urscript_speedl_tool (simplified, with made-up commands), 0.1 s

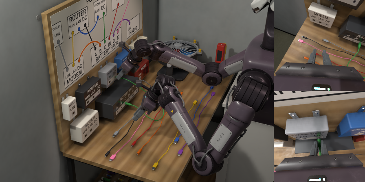R -90 886 1659, -52 82 25, 42 0 91, 10. L -11 939 1393, -57 82 8, 14 0 99, 21. Base. Camera 1085, 0 50 86, 100 1 0

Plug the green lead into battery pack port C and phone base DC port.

right: speedl(in_tool([0.020, 0.000, 0.009, 0.00, 0.04, -0.01]), a=5)
right: rq_move(255)
left: speedl(in_tool([0.000, 0.000, 0.000, 0.00, 0.00, 0.00]), a=5)
left: rq_move(205)
set_base([-0.004, 0.000, 0.00])
